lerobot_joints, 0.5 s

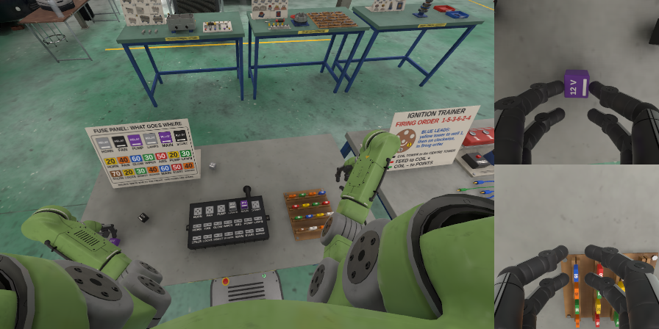R joints 39 -7 55 63 123 144 -95, 414 -462 120, 0 0 -100, -100 0 0, 18, tips 19 -17 146, 18 17 147, -18 17 146, -18 -17 147. L joints 54 2 18 88 128 137 64, 313 523 42, 0 0 -100, -99 16 0, 26, tips 18 21 146, 18 -22 146, -18 -22 146, -18 22 146. Torso joints 814. Base. Head -7 56. Camera 103 -9 799, 55 -7 -83, -12 -99 0
{"right_j1.pos": 38.6, "right_j2.pos": -7.4, "right_j3.pos": 55.4, "right_j4.pos": 62.6, "right_j5.pos": 123.4, "right_j6.pos": 143.5, "right_j7.pos": -95.4, "right_grip.pos": 14, "right_thumb_x.pos": 18.7, "right_thumb_y.pos": -16.6, "right_thumb_z.pos": 146.4, "right_index_x.pos": 18.4, "right_index_y.pos": 17.2, "right_index_z.pos": 146.8, "right_middle_x.pos": -18.4, "right_middle_y.pos": 16.9, "right_middle_z.pos": 146.3, "right_ring_x.pos": -18.4, "right_ring_y.pos": -17.1, "right_ring_z.pos": 146.7, "left_j1.pos": 54.4, "left_j2.pos": 2.2, "left_j3.pos": 17.7, "left_j4.pos": 87.6, "left_j5.pos": 127.9, "left_j6.pos": 137.1, "left_j7.pos": 64.3, "left_grip.pos": 21, "left_thumb_x.pos": 18.4, "left_thumb_y.pos": 20.8, "left_thumb_z.pos": 146.5, "left_index_x.pos": 18.4, "left_index_y.pos": -21.7, "left_index_z.pos": 146.4, "left_middle_x.pos": -18.4, "left_middle_y.pos": -21.5, "left_middle_z.pos": 146.4, "left_ring_x.pos": -18.4, "left_ring_y.pos": 21.5, "left_ring_z.pos": 146.4, "t1.pos": 814.3, "forward.pos": 0.0, "left.pos": 0.0, "turn_left.pos": 0.0, "pan.pos": -6.9, "tilt.pos": 55.9}

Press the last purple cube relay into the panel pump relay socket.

{"right_j1.pos": 38.5, "right_j2.pos": -7.4, "right_j3.pos": 55.4, "right_j4.pos": 62.6, "right_j5.pos": 123.4, "right_j6.pos": 143.5, "right_j7.pos": -95.4, "right_grip.pos": 14, "right_thumb_x.pos": 18.7, "right_thumb_y.pos": -17.2, "right_thumb_z.pos": 146.6, "right_index_x.pos": 18.4, "right_index_y.pos": 16.8, "right_index_z.pos": 147.0, "right_middle_x.pos": -18.4, "right_middle_y.pos": 17.2, "right_middle_z.pos": 146.4, "right_ring_x.pos": -18.4, "right_ring_y.pos": -16.7, "right_ring_z.pos": 147.1, "left_j1.pos": 54.4, "left_j2.pos": 2.5, "left_j3.pos": 16.3, "left_j4.pos": 87.2, "left_j5.pos": 129.8, "left_j6.pos": 134.4, "left_j7.pos": 66.2, "left_grip.pos": 5, "left_thumb_x.pos": 18.4, "left_thumb_y.pos": -6.6, "left_thumb_z.pos": 134.5, "left_index_x.pos": 18.4, "left_index_y.pos": 16.8, "left_index_z.pos": 127.5, "left_middle_x.pos": -18.4, "left_middle_y.pos": 14.8, "left_middle_z.pos": 130.2, "left_ring_x.pos": -18.4, "left_ring_y.pos": -14.8, "left_ring_z.pos": 130.2, "t1.pos": 814.2, "forward.pos": 0.0, "left.pos": 0.0, "turn_left.pos": 0.0, "pan.pos": -7.0, "tilt.pos": 55.9}
